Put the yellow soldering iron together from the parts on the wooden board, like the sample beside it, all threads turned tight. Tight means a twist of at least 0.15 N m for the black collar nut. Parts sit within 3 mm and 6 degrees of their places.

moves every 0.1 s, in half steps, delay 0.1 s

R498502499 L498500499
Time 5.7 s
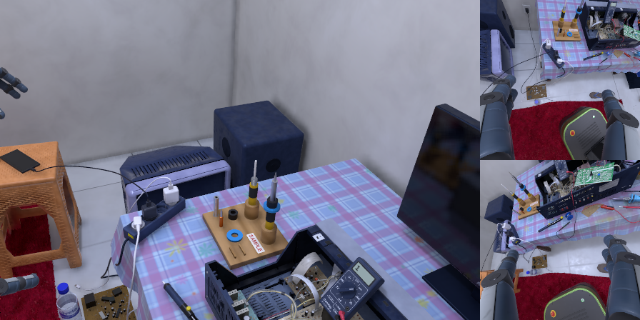C535 R440623324552571547537530412126t500425646i512574647m488574647e349538292 L382605445561579501520486403126t500575645i512426647m488426647e309540387

B502500500
B508498499
B517496498
L504504500 B526495497
B534494496
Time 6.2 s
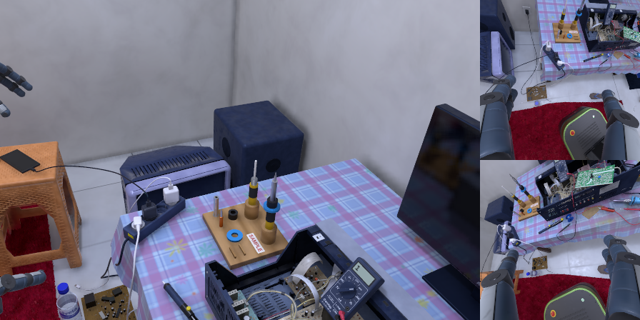C535 R444623326553571547537530412126t500425646i512574647m488574647e352538294 L386604447562579501520486403126t500575645i512426647m488426647e312539389

B540492494
B546490494
B551489493
B556489493
B558488492
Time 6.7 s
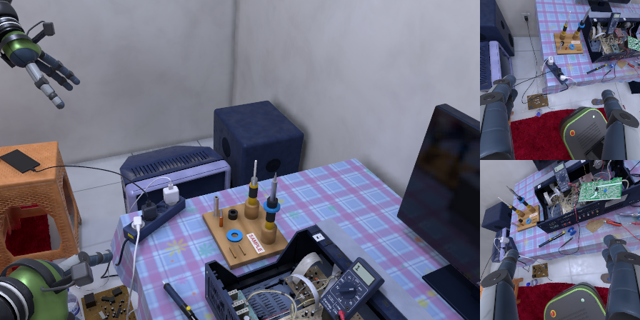C535 R462623336554571545535530411126t500425646i512574647m488574647e371538306 L407605459562579500518486403126t500575645i512426647m488426647e333539402

B559488493
B560488492
B559488492
B556488493
B552490494
